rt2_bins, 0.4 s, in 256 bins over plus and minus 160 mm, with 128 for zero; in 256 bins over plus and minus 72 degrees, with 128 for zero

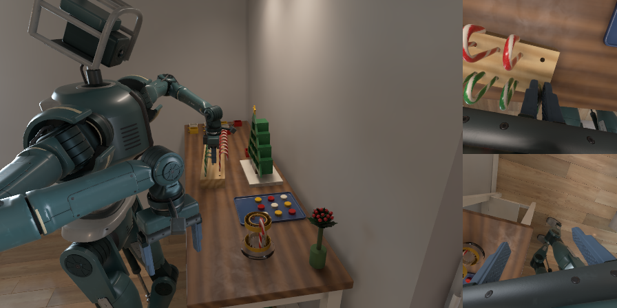R 301 -344 240, 0 0 -100, -77 -64 0, 96. L 298 371 129, -4 0 -100, 9 -100 0, 8. Base. Camera 458 -819 679, -6 91 -40, 100 6 -3

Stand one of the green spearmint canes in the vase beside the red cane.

0 128 128 128 128 128 128 32 129 128 161 128 128 128 238 128 128 128
